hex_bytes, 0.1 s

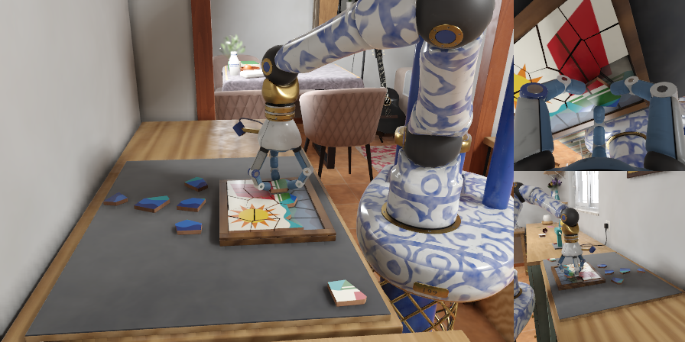R 44 364 825, -1 100 1, 80 0 60, 40, tips 0 -30 133, 24 12 132, -25 14 133. Base. Camera 407, 0 37 93, 100 0 0

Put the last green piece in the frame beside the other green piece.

8048058057FD7DA801D18800800800800800800800800800800800800
